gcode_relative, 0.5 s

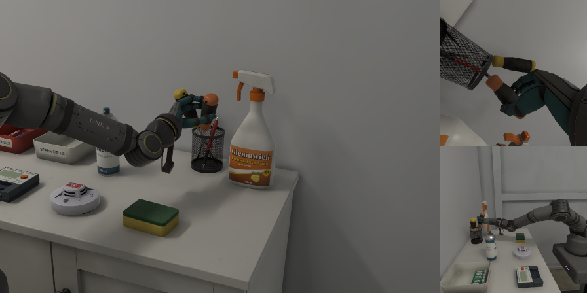R 684 -135 163, 69 -72 4, 67 66 35, 28, tips 13 18 105, 18 59 105, 3 59 105. Camera -359 -497 517, 89 28 -37, 32 -95 5

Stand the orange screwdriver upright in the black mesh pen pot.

G91 G1 X0.7 Y0.4 Z-2.2 A0.0 B0.0 C0.0 S13.5
